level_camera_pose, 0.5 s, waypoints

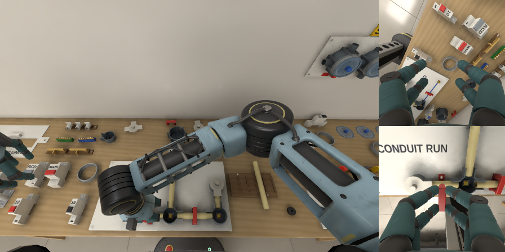R -126 527 90, 1 100 0, 100 -1 0, 7, tips 19 -11 131, 19 12 131, -19 12 130, -19 -11 131. L -442 405 171, 0 100 0, -53 0 85, 51, tips 18 33 131, 19 -33 131, -19 -33 131, -19 33 131. Base. Head 0 52. Camera 1476, 0 79 61, 100 0 0
R468632272501600500600499500007t500500500i500500500m500500500r500500500 L390601293500600500447500585051t500500500i500500500m500500500r500500500 B500500500 E500500

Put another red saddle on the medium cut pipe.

R468638273501600500600499500000t500515494i499475487m499476487r499523488
